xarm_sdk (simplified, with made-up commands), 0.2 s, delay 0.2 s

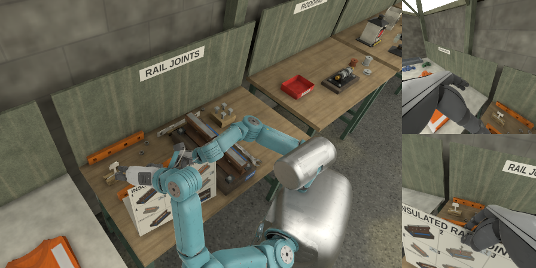R 563 108 309, 16 45 -88, 87 -49 -9, 0, tips 15 40 123, 24 51 125, 1 51 124. L 549 331 604, 45 -54 -71, -77 -64 0, 96, tips 15 12 123, 21 -106 124, 4 -106 125. Base. Camera 192 715 1329, 28 -62 -74, -87 -49 8
right.set_servo_cartesian([563.2, 108.1, 308.6, -174.1, -28.0, 57.5])
right.set_gripper_position(0)
right.move_thumb(15.4, 39.8, 123.4)
right.move_index(24.1, 51.4, 125.3)
right.move_middle(1.5, 51.3, 123.7)
left.set_servo_cartesian([549.0, 331.4, 604.1, 179.8, -45.1, -49.9])
left.set_gripper_position(850)
left.move_thumb(15.1, 11.9, 123.1)
left.move_index(21.2, -105.6, 124.2)
left.move_middle(4.1, -106.2, 125.3)
base.move(0.0, 0.0, 0.0)

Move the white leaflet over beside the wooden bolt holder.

right.set_servo_cartesian([565.7, 84.8, 364.3, -174.5, -30.0, 58.6])
right.move_thumb(17.7, 70.2, 107.3)
right.move_index(18.5, 33.2, 116.3)
right.move_middle(5.2, 38.7, 115.9)
left.set_servo_cartesian([548.4, 331.7, 604.1, 179.8, -45.1, -49.9])
base.move(0.1, 0.2, 0.0)
